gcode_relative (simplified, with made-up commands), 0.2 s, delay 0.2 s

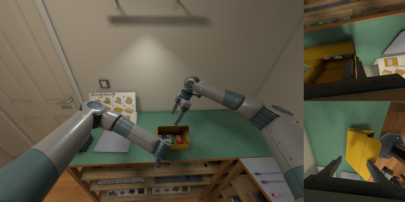R 673 -169 229, 2 26 -96, -100 1 -1, 100. L 602 -53 93, 72 -1 -70, 1 100 0, 13. Base. Camera 147 -4 684, 85 -2 -52, -2 -100 0

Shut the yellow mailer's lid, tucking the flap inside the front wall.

T1 G91 G1 X0.0 Y0.0 Z0.0 A0.0 B0.0 C0.0 S100.1
T2 G91 G1 X0.2 Y0.2 Z-5.2 A0.0 B0.0 C0.0 S0.0
